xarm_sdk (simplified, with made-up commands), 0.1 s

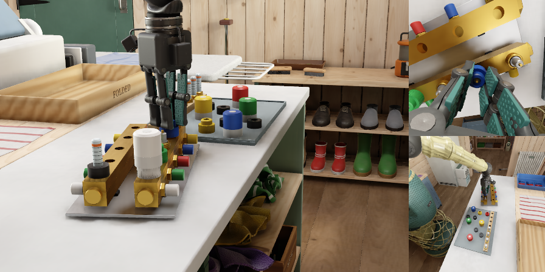R 693 166 93, -1 1 -100, -59 -81 0, 20. Camera 472 1144 350, 15 -95 -28, -99 -15 -2
arm.set_servo_cartesian([693.0, 166.0, 92.6, -179.9, 0.8, -36.1])
arm.set_gripper_position(154)

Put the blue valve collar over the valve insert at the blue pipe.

arm.set_servo_cartesian([694.9, 165.5, 91.6, -180.2, 0.6, -36.1])
arm.set_gripper_position(261)
